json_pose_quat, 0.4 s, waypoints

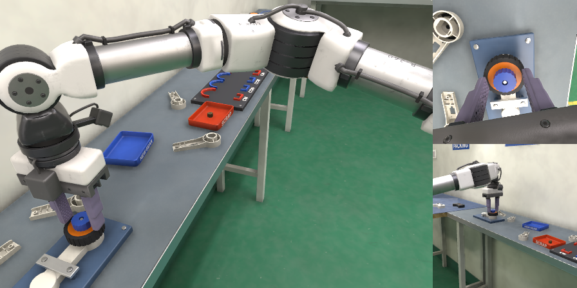R 857 50 65, 0 0 -100, -99 10 0, 46. Camera 585 346 424, 16 -81 -56, -99 -17 -3
{"arm": {"position": [0.857, 0.050, 0.065], "rotation": [0.001, -0.671, 0.742, 0.000], "gripper": 0.046}}

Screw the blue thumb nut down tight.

{"arm": {"position": [0.847, 0.048, 0.125], "rotation": [0.000, -0.676, 0.737, 0.000]}}
